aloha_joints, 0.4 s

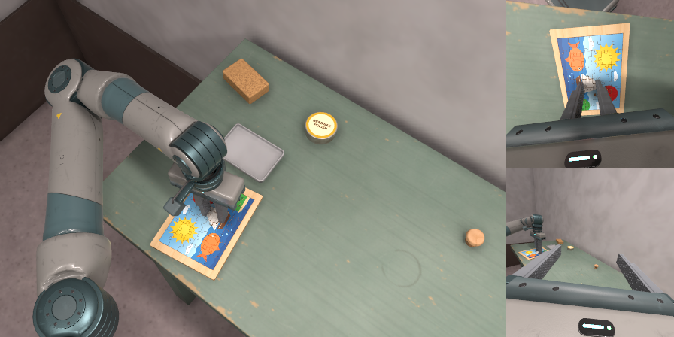R joints 74 30 -22 85 -62 75 -34, 659 -112 322, 6 100 -7, 100 -6 4, 128. L joints 91 95 -64 141 -69 106 -72, 296 446 19, 0 0 -100, -85 52 0, 27. Torso joints 463. Camera 354 32 995, 3 46 -89, 99 -12 -3
[1.593, 1.655, -1.125, 2.466, -1.196, 1.858, -1.251, 0.21, 1.284, 0.531, -0.387, 1.480, -1.077, 1.315, -0.588, 1.00, 0.463]

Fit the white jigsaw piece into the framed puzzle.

[1.593, 1.657, -1.125, 2.466, -1.196, 1.857, -1.253, 0.33, 1.284, 0.530, -0.388, 1.480, -1.077, 1.315, -0.588, 1.00, 0.463]
